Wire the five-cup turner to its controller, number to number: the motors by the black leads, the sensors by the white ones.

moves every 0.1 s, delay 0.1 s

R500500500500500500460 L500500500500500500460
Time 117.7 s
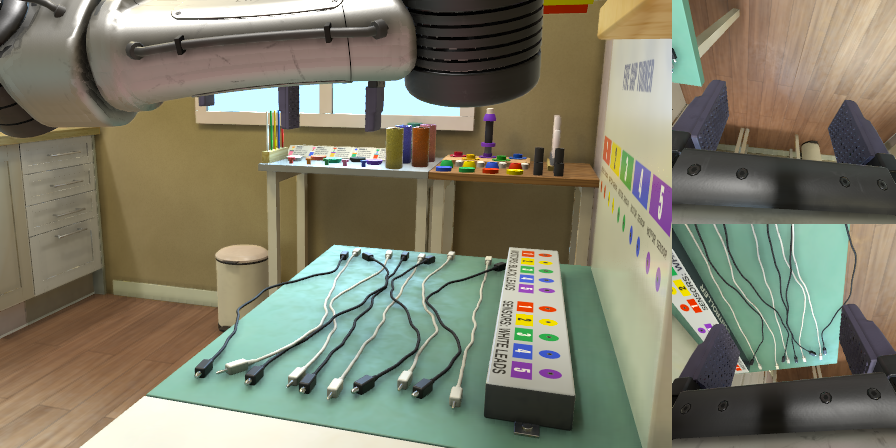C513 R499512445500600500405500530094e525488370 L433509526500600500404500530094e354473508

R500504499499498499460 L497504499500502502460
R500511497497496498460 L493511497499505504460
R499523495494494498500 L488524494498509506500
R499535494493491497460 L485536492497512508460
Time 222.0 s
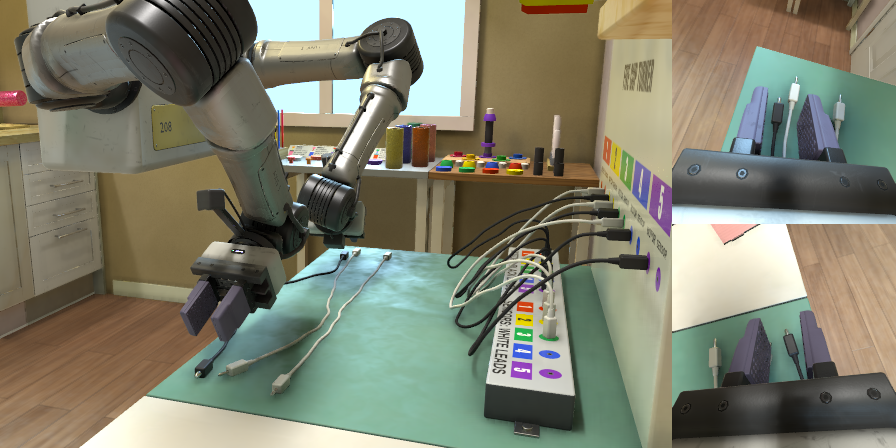C513 R464565415464545418408500540030e467488396 L504565531516546587598500482030e525487542

R499504499 L496504498500502500500
R499509499 L493509497500503500500
R499517499501500500500 L494516498
R500521500 L497520499
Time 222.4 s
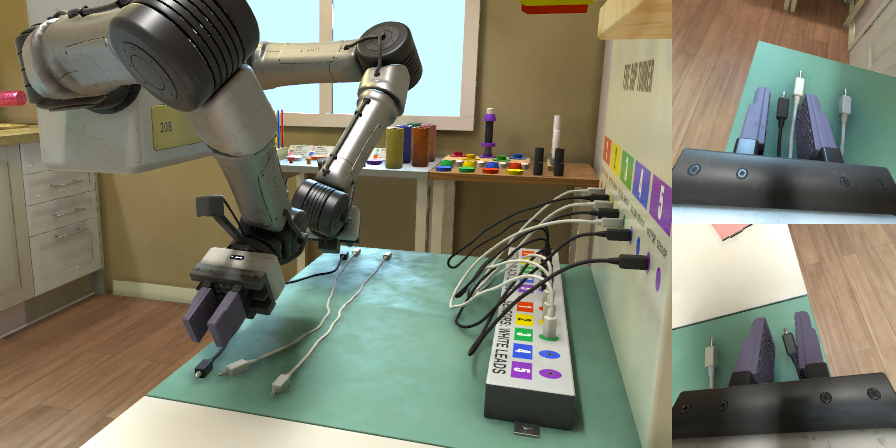C513 R464569415465546418408500539022e467490396 L502569530519546587598500479019e524490540

R500519500 L499518500
R500513500 L501512500500501500503
R500507500 L503506499
L506502499500500500500
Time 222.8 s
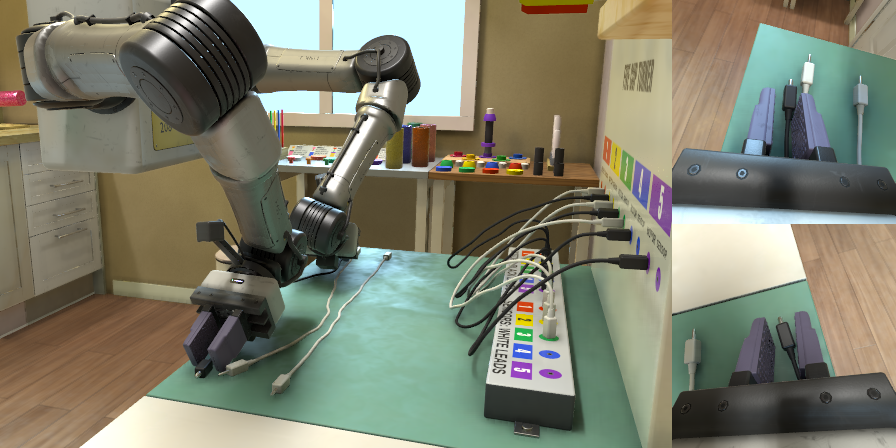C513 R464575415465546418408500539022e469495397 L502574530520545587598500478022e523494539

L506502500
L505501503
L504501508
L504502512
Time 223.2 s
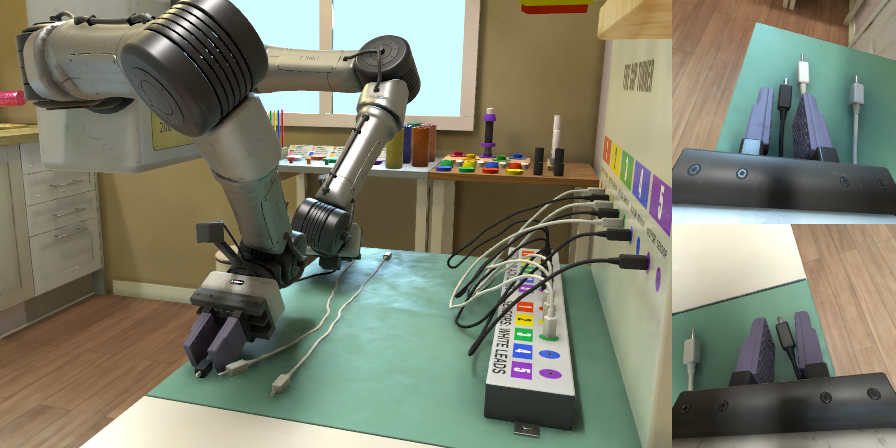C513 R464575415465546418408500539022e469495397 L503574530519545587598500478022e523494539

L503502511
R500501500500500500478 L502503509500500500478
hold
hold
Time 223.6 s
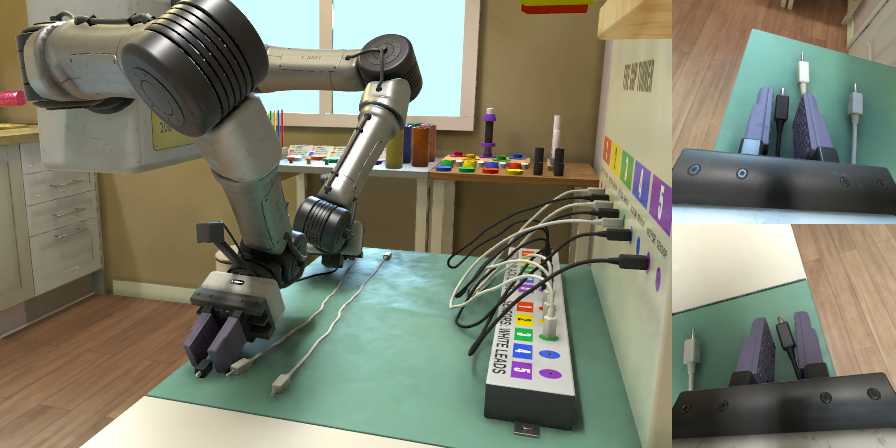C513 R464575415465546418408500539022e469495397 L504574533520546587597499478022e524494541

hold
hold
hold
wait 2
R500494500500499500500 L497498502499499501500
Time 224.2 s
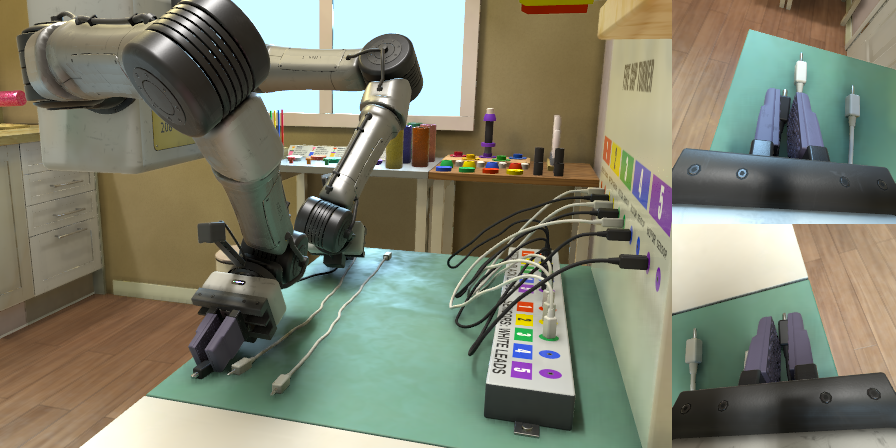C513 R464575415465545418408500539011e469495397 L505574533521545587597498478011e524494541

R504485499500497500500 L496492501497498501500
R514471497501491499500 L496486497492496499500
R526462495501485498500 L500482492486494497500
R536459499501482498500 L507481492484493497500
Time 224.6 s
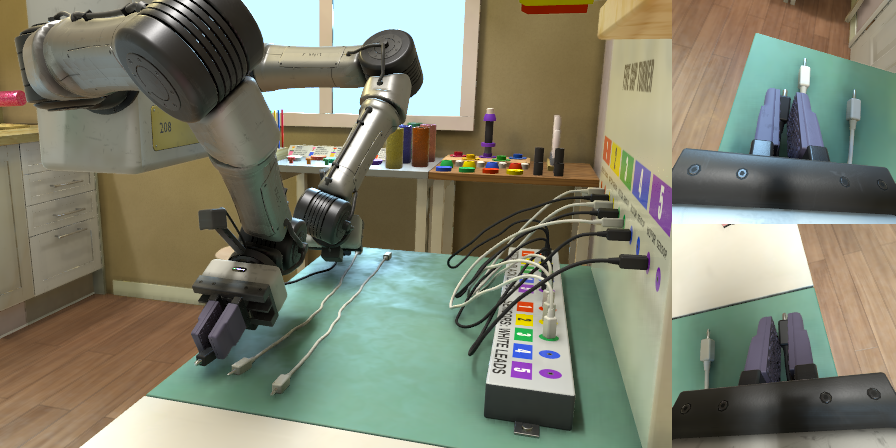C513 R466569414470546416406500534011e468489396 L504571533518550585598497481011e526490544

R542461505501482498500 L514482496484494497500
R546463511500483498500 L520483500485494497500e506474528
R547465513500485498500 L524483500486494497500
R547466514501485498500 L525483499486494497500
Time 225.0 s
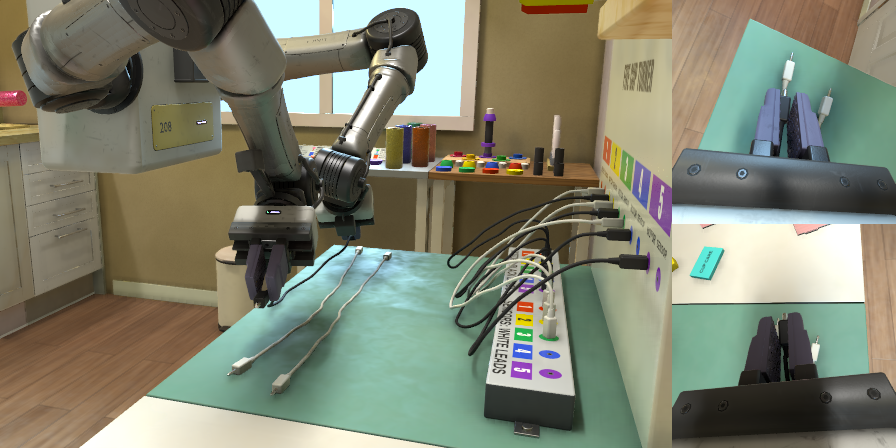C513 R483552416494548413400503509011e468474399 L509564531514567573599489491011e528480554

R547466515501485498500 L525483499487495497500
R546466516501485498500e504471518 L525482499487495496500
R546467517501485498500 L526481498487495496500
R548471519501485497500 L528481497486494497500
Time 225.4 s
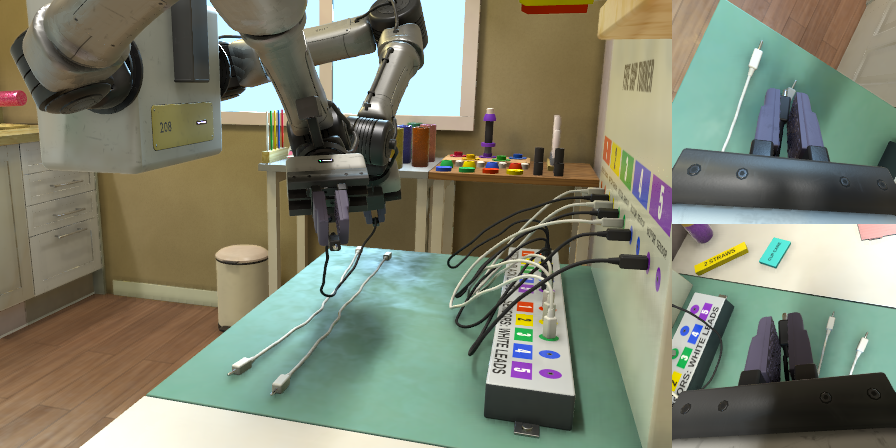C513 R505536423516549414401506485011e470459408 L521555531512581557598483504011e530470571

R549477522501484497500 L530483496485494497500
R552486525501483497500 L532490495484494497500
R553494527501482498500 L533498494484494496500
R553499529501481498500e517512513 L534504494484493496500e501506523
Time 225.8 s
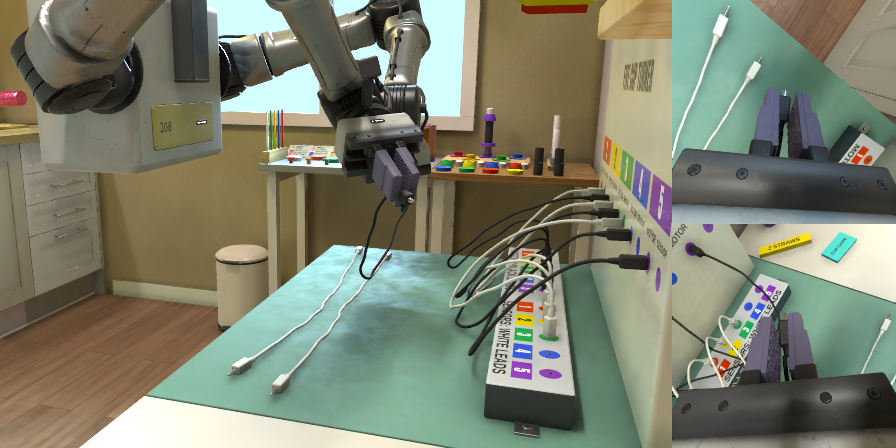C513 R526527433537549421408510463011e475455415 L534549529511591539597481516013e530469584

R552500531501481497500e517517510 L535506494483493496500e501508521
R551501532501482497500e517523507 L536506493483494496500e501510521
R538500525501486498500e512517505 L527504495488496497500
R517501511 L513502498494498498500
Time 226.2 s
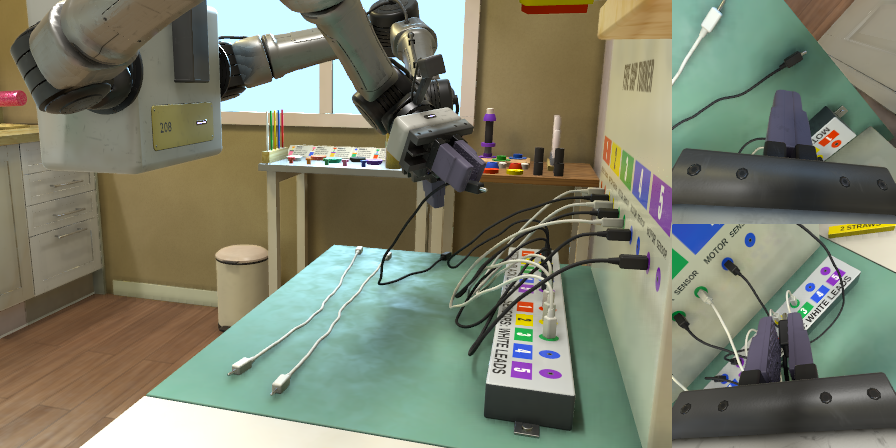C513 R547527446557549434421513441011e481463419 L548552526514597518594481530000e531472591

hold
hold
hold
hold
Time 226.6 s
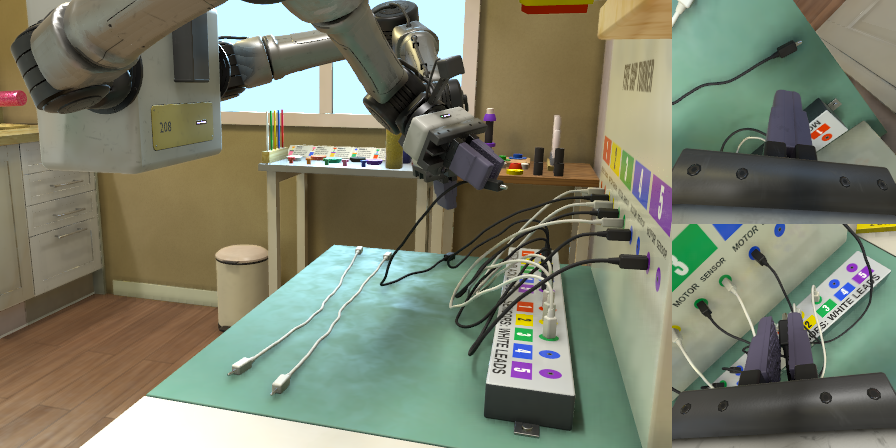C513 R549527447560549436423513438011e482463419 L550552526515598516593481531000e531472592

R500500500 L500502502504503500530
L500504504508506500500
L499507506512509500500
L499509507514511500500
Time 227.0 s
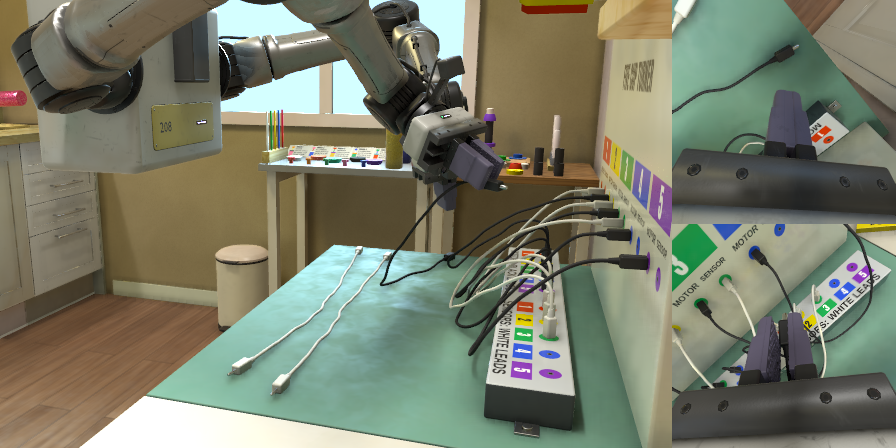C513 R549527447559549436423513438011e482463419 L550553527516596522595479524000e531472589

L499510507515512500500
L500510506516511500500
L500509506516511500500
L500508505516512500500e502512484
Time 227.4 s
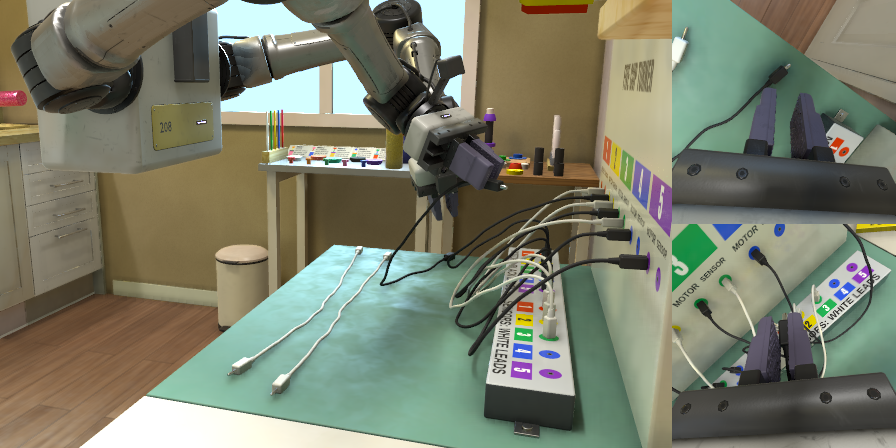C513 R549527447559549436423513438011e482463419 L549557530521589540597476503026e532473580

L501508505515512500500e502513486
L502508505515512500500
L502507504516512500500
L502507503516512500500
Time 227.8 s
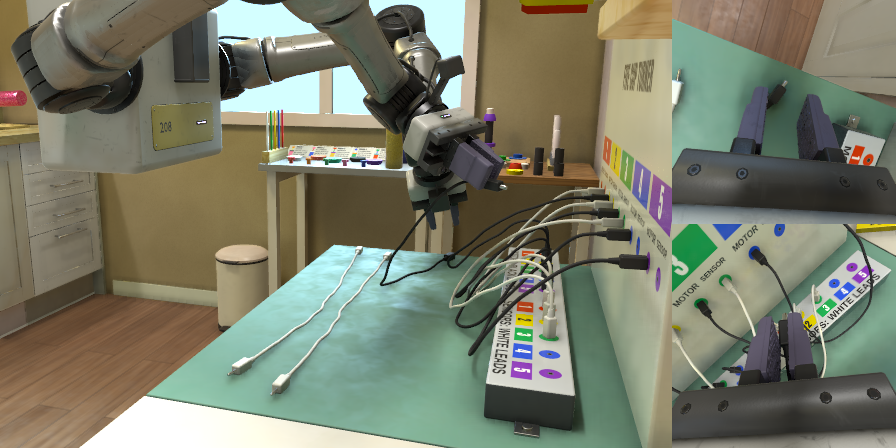C513 R549527447559549436423513438011e482463419 L550560532529579554596478481030e532477573

L502507502515511500500
L502506502515511500500
L503505500515512500500
L503505499515512500500
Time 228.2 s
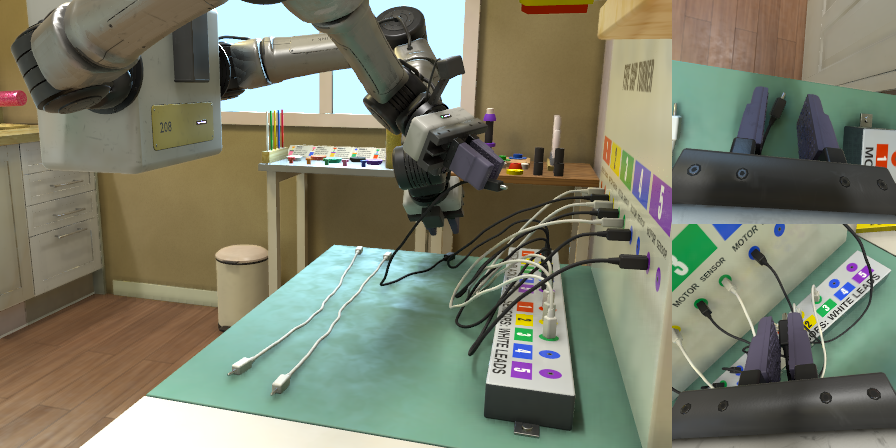C513 R549527447559549436423513438011e482463419 L551563533537567564592484463030e531479566

L503505499516512500500
L503505499515511500500
L503503499513510500500
L503500499510508500500
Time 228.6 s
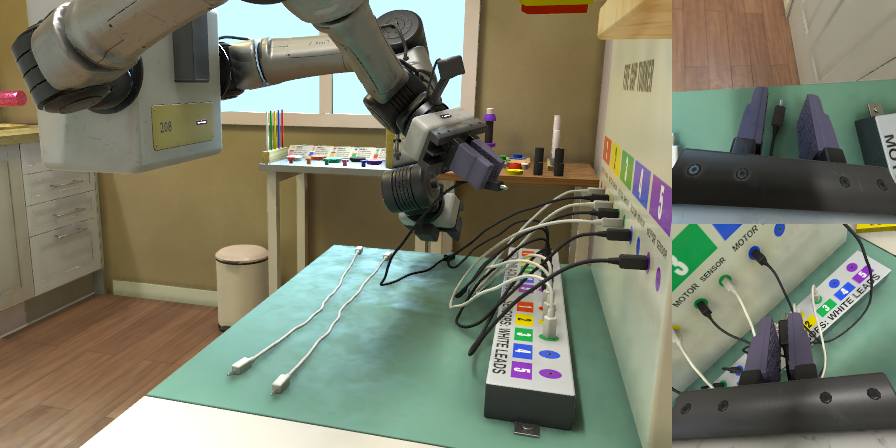C513 R549527447559549436423513438011e482463419 L552565533549552570584494446030e530482557

L502499499506504500500
hold
L500500500500500500500
hold
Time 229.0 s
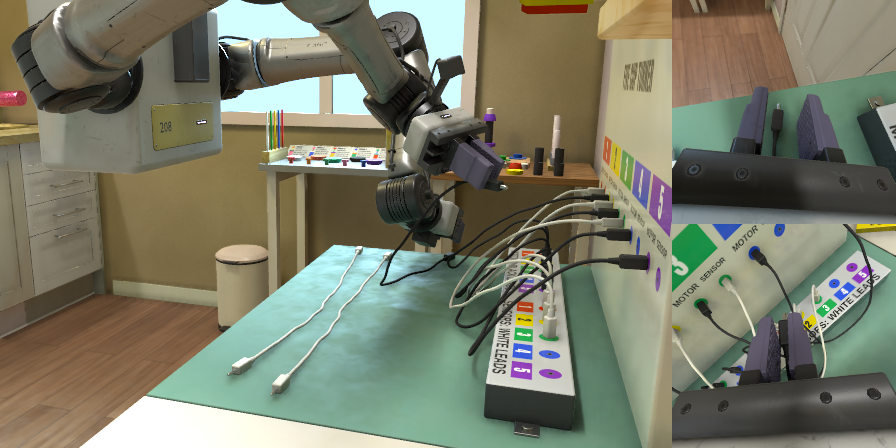C513 R549527447559549436423513438011e482463419 L553565532554545571580500439030e529483554

L500501501500500500489
L501505501
L501509502500501500500e500505498
L501516501e500510497
L500521500e502521501
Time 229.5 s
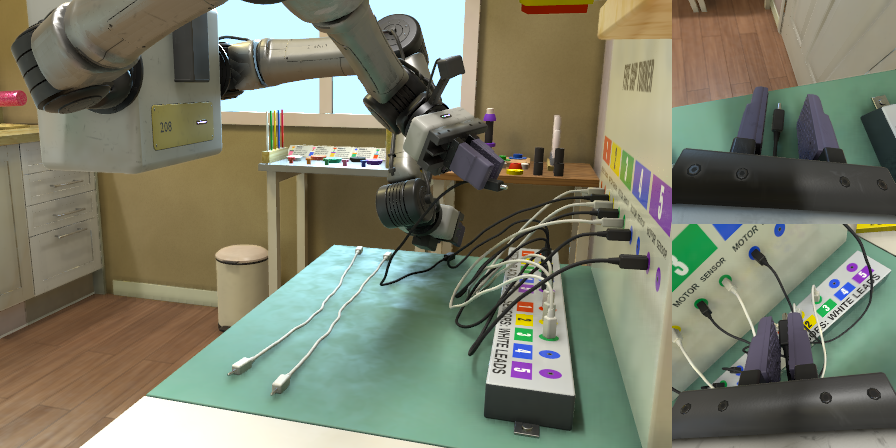C513 R549527447559549436423513438011e482463419 L553567533554545571579500439027e529484554

L500520500e502521502
L500514500e502516505
L501507500
hold
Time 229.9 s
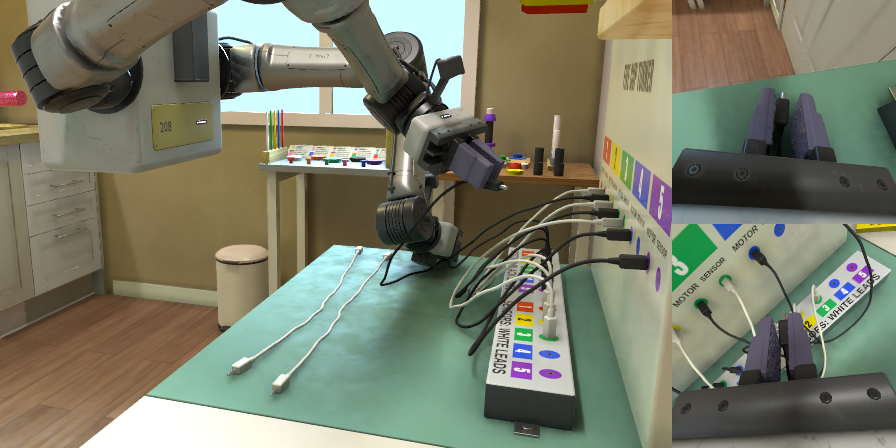C513 R549527447559549436423513438011e482463419 L553574533555545571579500439019e530492554

L500501500499500500481
hold
hold
hold
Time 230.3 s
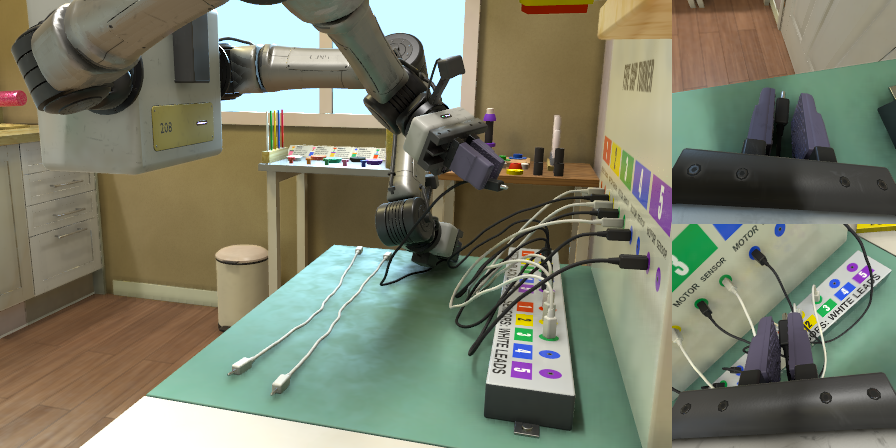C513 R549527447559549436423513438011e481463419 L553574533555545570579500439019e530492554

hold
hold
hold
hold
R501500498500498500500 L501496503499499500500
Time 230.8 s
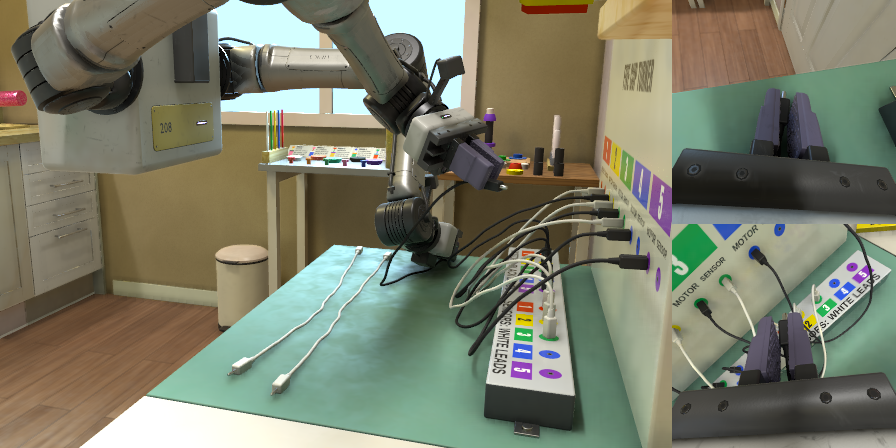C513 R549527447559549436423513438011e481463419 L553574533554545571579500439011e530492554

R502500497500496499500 L501491506497498500500
R508499500500491499500 L499484509491495500500
R516499507501485498500e495508488 L498480511487492500500
R528499519501482498500e502515494 L500479510485490500500
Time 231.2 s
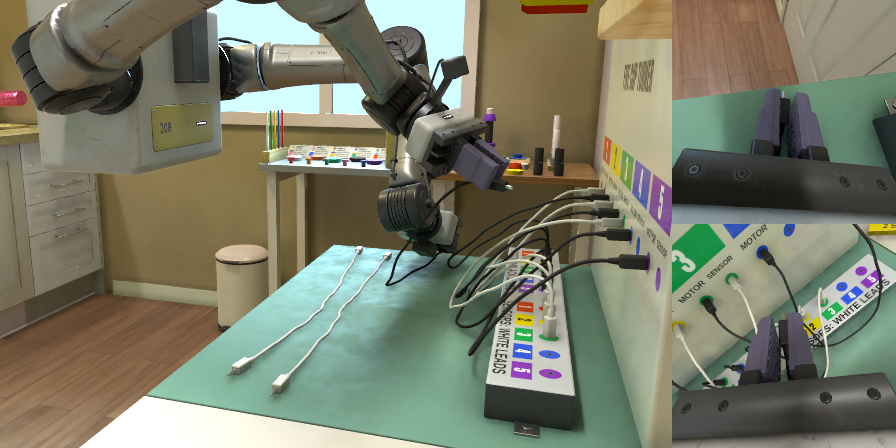C513 R553527448568548444431515429011e480464416 L553569536550553568583493445011e531486562

R538499529501482498500 L503481507485491500500
R542498538501484498500 L505483505487492500500
R542498543501486498500 L507484503488492500500
R539498543501485498500 L507483501487492500500
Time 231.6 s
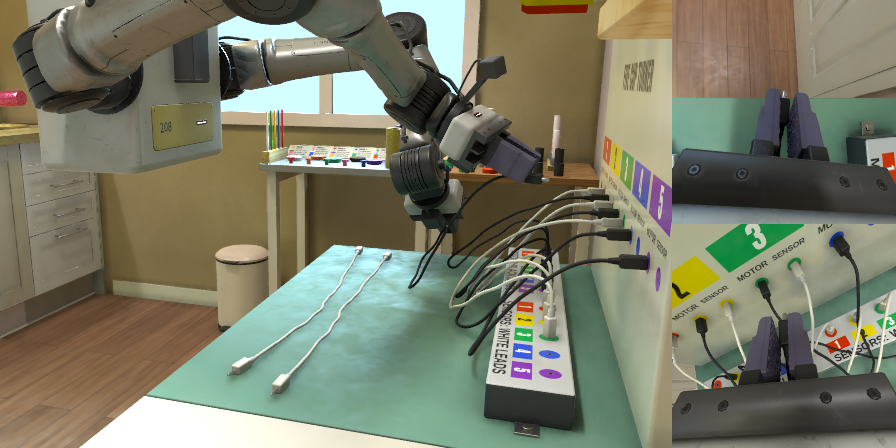C513 R569526462580547462449517415011e486469422 L554561538542566562589484458011e532480574

R534497541501483497500 L508479500485491500500
R523498531501484497500e508503513 L510476499484490500500
R512498521501488498500 L511476498483490500500
R504498510501493499500 L512477497483490500500
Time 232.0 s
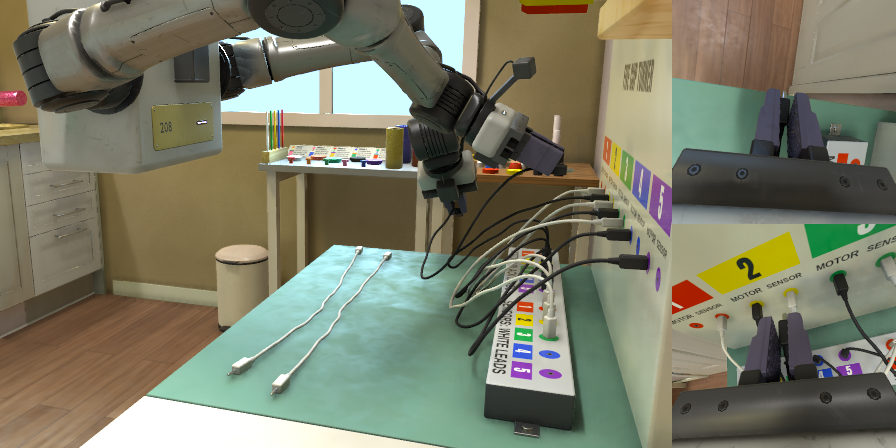C513 R579525475587544480469520407011e490471428 L558552538534579551594476475011e532475585

L512480496483490500500e497491522
L513488494483490500500
L513498492483489500500
L513506490483489500500
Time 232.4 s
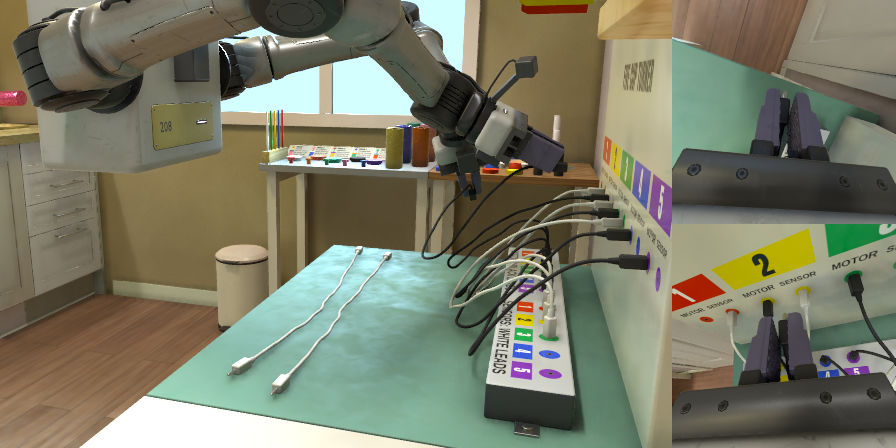C513 R580525476588544483471520406011e490471428 L563546536528589537596472494011e531473591

L513507487483490500500
L515507486483490500500
L516505486483490500500
L516504485482490500500
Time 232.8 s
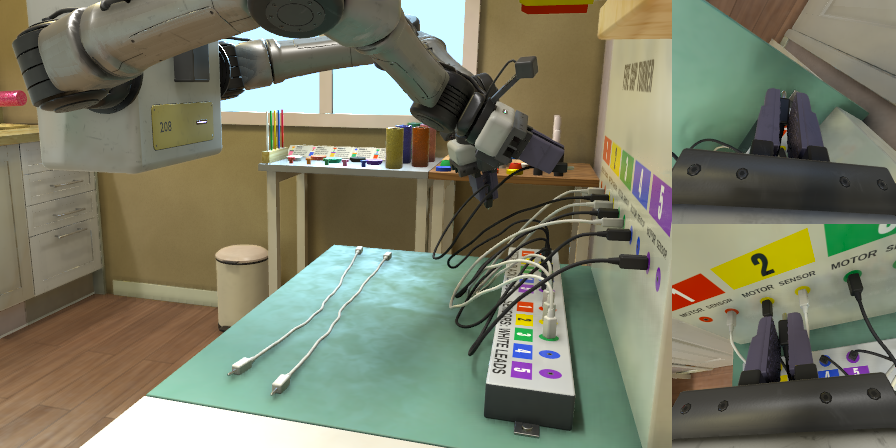C513 R580525476588544483471520406011e490471428 L570549530523596515595474518011e532480596

L516502485482490500500e501511505
L517501485483489500500e501509502
L519499485483489500500
L519500485483490500500
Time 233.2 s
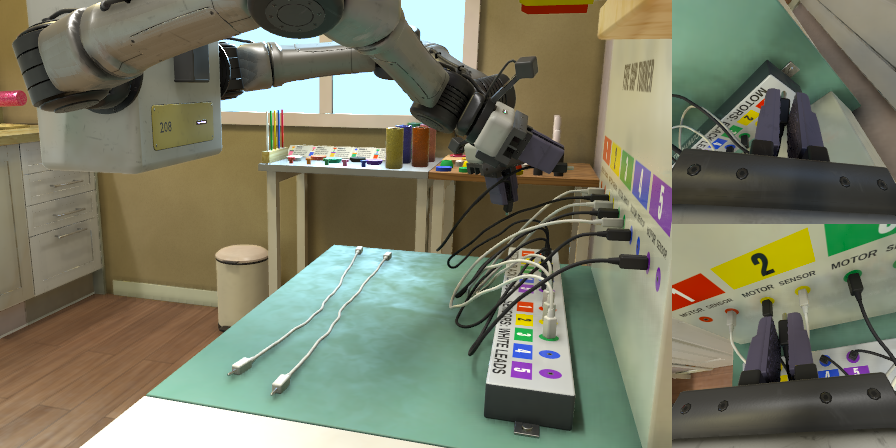C513 R580525476588544482471520406011e490471428 L577550524522597495590481538011e532484597

L519501485483490499500
L518507482483490499500
L515513479483490500500
L511518476484490500500
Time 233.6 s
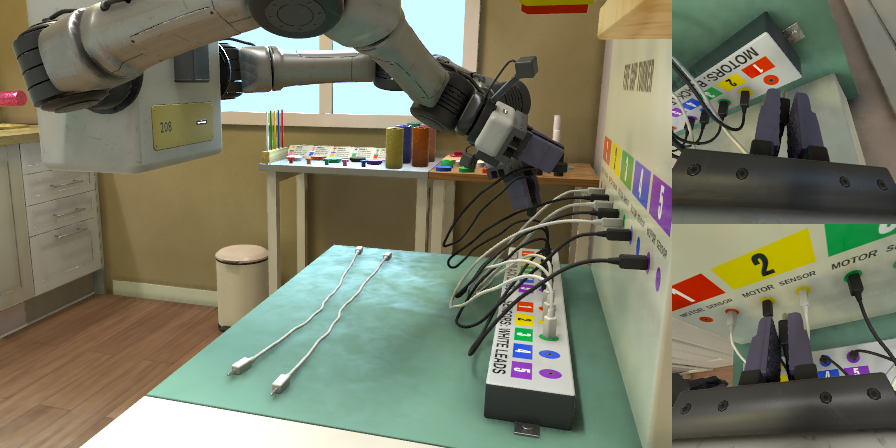C513 R580525476588544483471520406011e490471428 L584552518525594477585491553011e532489598

L507519476486491500500
L504517483491495500500e501512491
L502513492
L502506498
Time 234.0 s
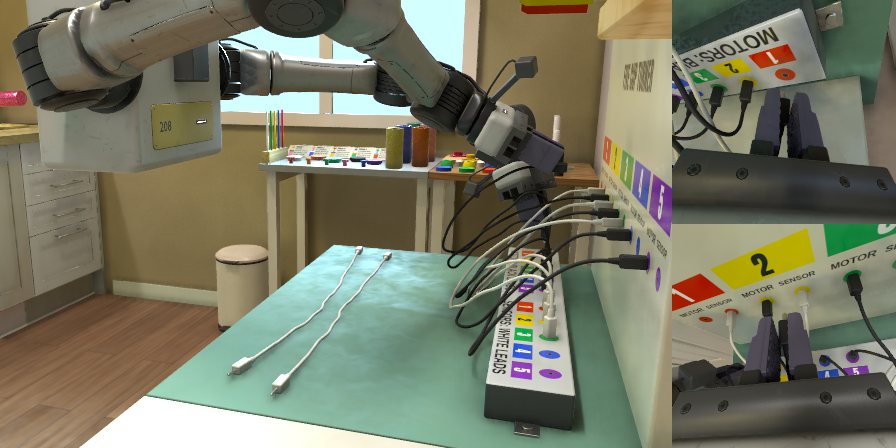C513 R579525476588544483471520406011e490471428 L587559509528589464579500562011e533497594

L500503500500500500500
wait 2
R500500500
L500502500
L500506500500500499500
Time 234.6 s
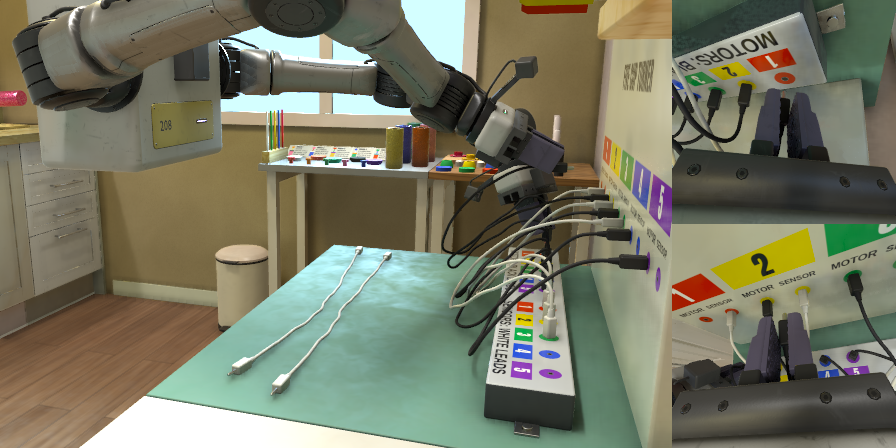C513 R580525476588544483471520406011e490471428 L587560509528589464579500562011e533498593

L500509499
L499508499
L500507500
L500506501
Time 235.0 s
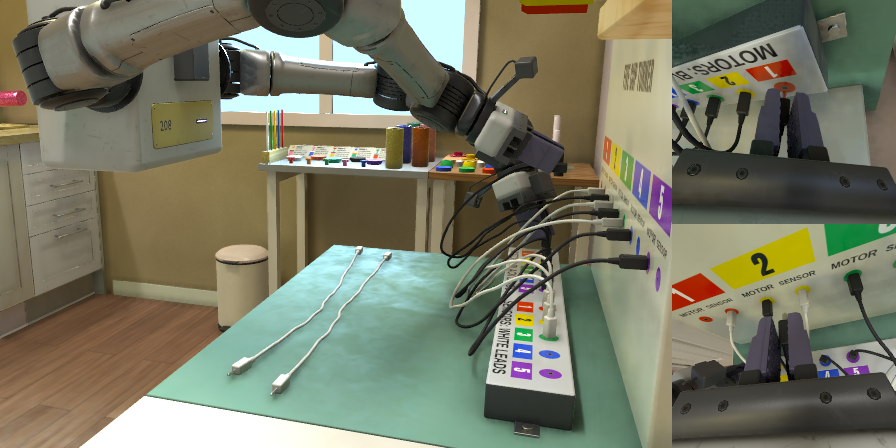C513 R579525476588544483471520406011e490471428 L587563509528589464579500562011e533500593

L499507501501499501500
L498510502
L497513503502500502500
L496515504503500503500
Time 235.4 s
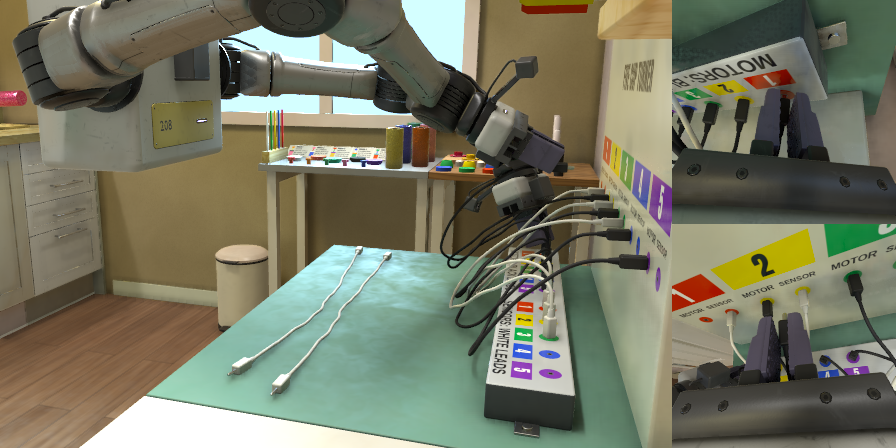C513 R580525476588544482471520406011e490471428 L587565509529589465578500562011e533500593

hold
L498506502501500501500
L499502501500500499500
L499501501
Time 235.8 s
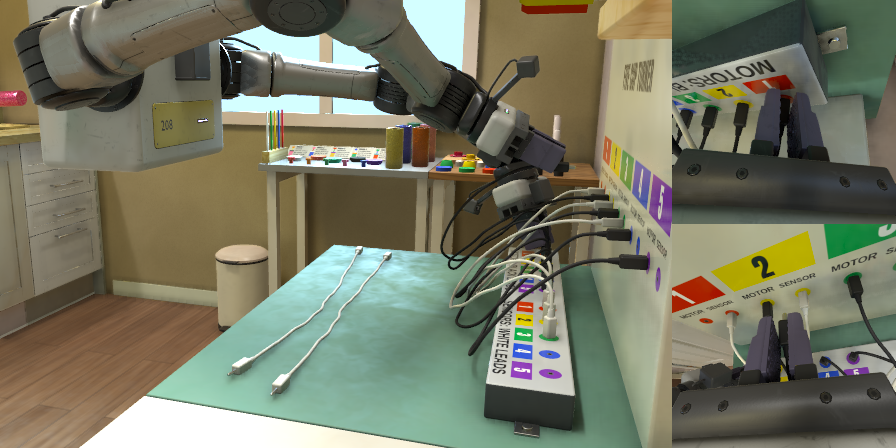C513 R580525476588544482471520406011e490471428 L587566509528589464578500562011e533501593

hold
hold
hold
L500501501500500501510
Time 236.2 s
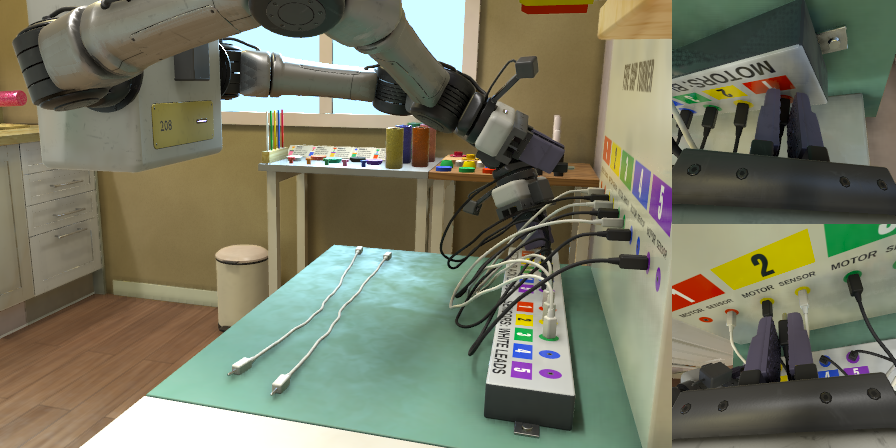C513 R580525476588544483471520406011e490471428 L587566509529589464578500562011e533501593

L500501501500500501509
hold
hold
hold
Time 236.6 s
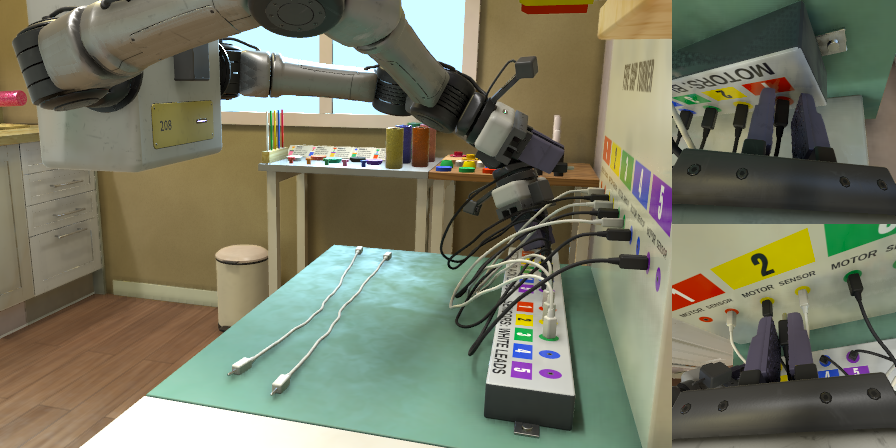C513 R579525476588544483471520406011e490471428 L587566510528589464578500562021e533502593

hold
L500498500
L498493501
L497486504
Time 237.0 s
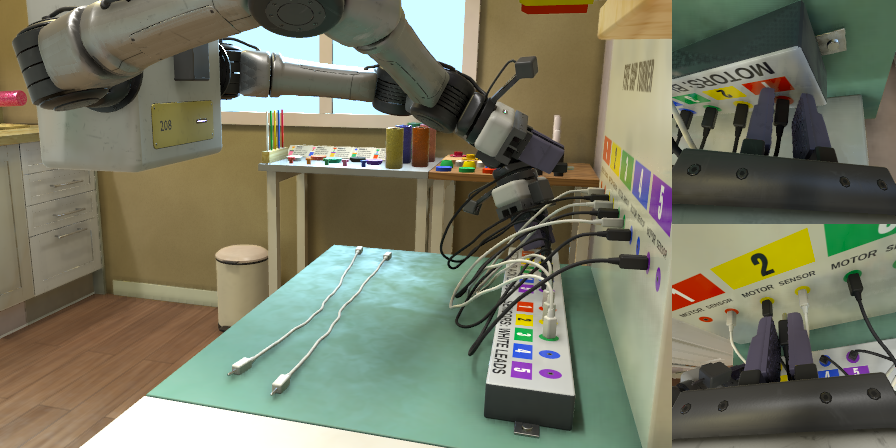C513 R579525476588544483471520406011e490471428 L587565510528589464578500562020e533501593

R501500501 L495474508e499482514
R502500505 L492465512500500500510e499476519
R505500518 L492461522
R509499531 L493464533
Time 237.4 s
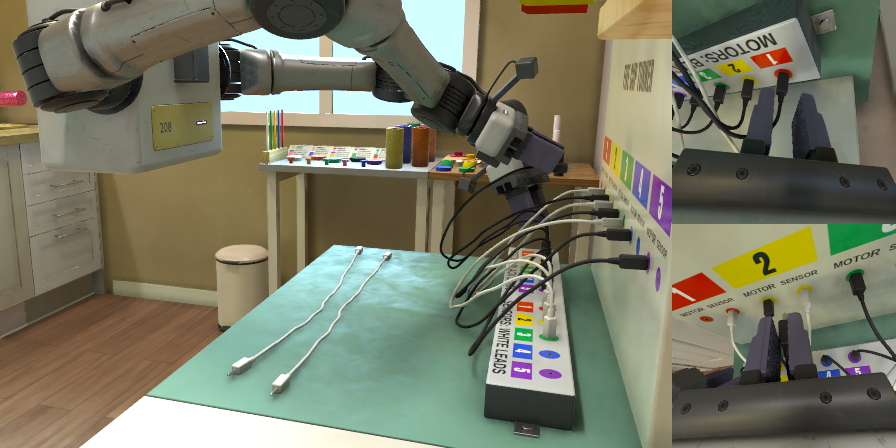C513 R580525479588544483471520406011e491471430 L584552515529589464578500562025e532492601

R513500543 L496476545
R515500548 L498487552
R516500551 L500496554e483496544
R517501550 L501499553
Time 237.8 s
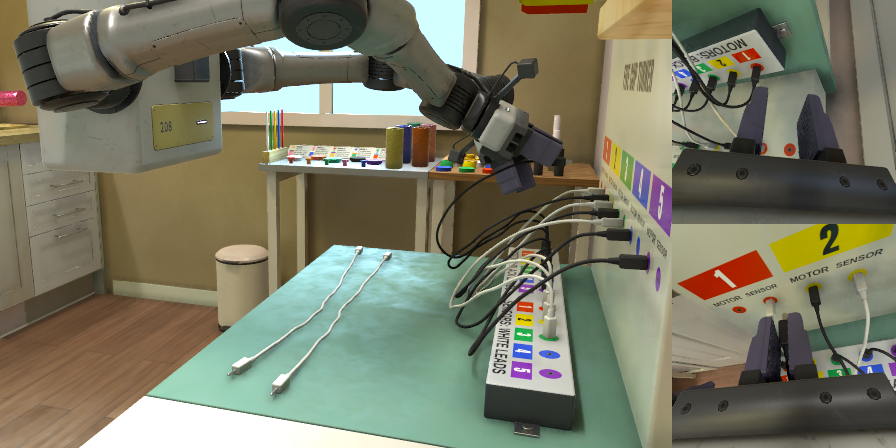C513 R586525498588544482471520406011e498475447 L582545535528589464578500562030e526489620

R519506544 L502500547
R521513534e509518542 L501501538
R523521518 L500501522
R523525504 L500500509
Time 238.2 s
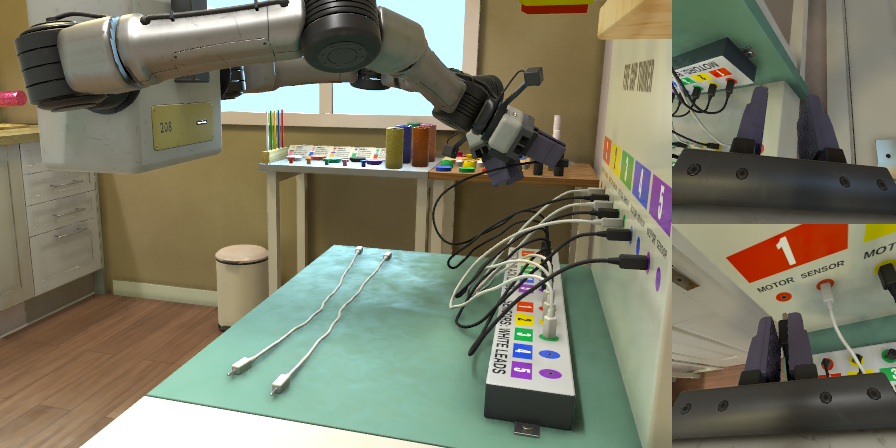C513 R595530513588544482471520407011e502482464 L583545551528589464578500562030e520490631

R519522495
R512515495
R506508497
hold
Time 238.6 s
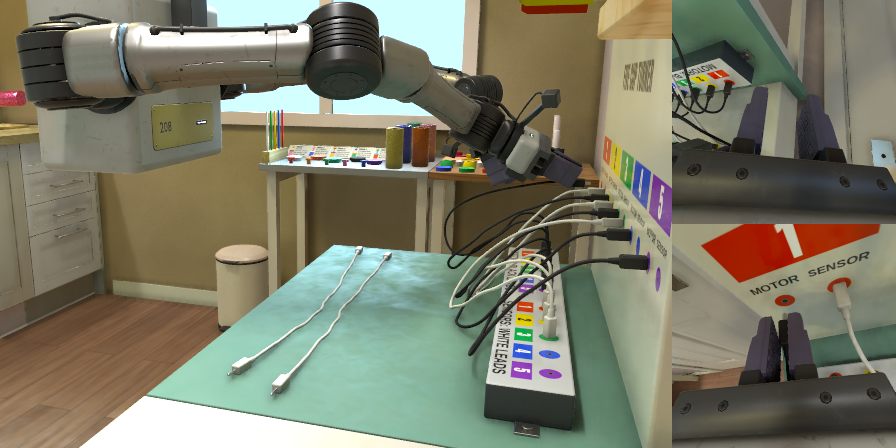C513 R601537511588544483471520406011e502490468 L583545552528589464578500562030e520490631

hold
hold
hold
hold
